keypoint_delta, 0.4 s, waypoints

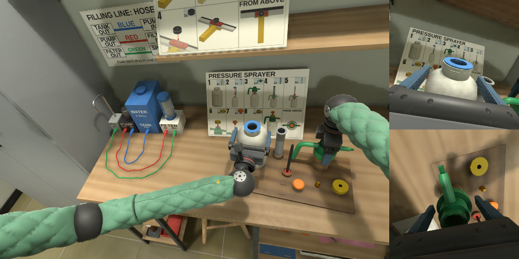R 336 734 487, 0 100 1, -32 1 -95, 95. L 87 659 547, 32 0 95, 95 0 -32, 110. Base. Camera 842, -14 73 67, 98 19 0

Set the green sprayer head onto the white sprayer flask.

R500500500490501468511500531 L501500500480500507518500494 B500500500
